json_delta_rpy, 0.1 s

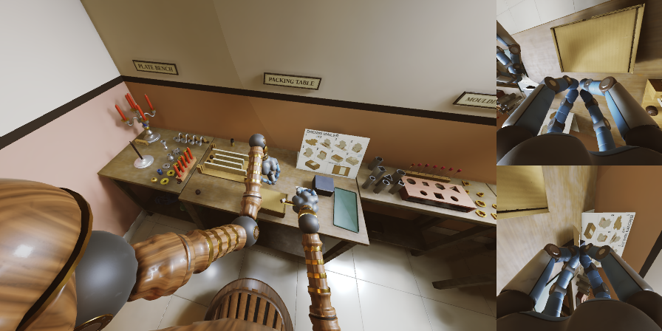R 668 -159 958, 86 -2 -50, 34 -72 61, 2, tips 0 -11 178, 10 0 179, 0 11 178, -11 0 178. L 706 23 960, -7 -36 -93, -57 78 -26, 10, tips 0 15 179, 15 0 179, 0 -15 179, -15 0 179. Base. Camera 112 18 1755, 64 16 -75, 24 -97 0

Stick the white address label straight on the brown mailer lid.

{"right": {"position": {"x": -10.3, "y": 20.8, "z": -1.0}, "rotation": {"roll": -0.1, "pitch": -0.8, "yaw": -0.1}, "grip": 0.00, "ring": {"ring_x": -0.9, "ring_y": 0.1, "ring_z": 1.3}}}
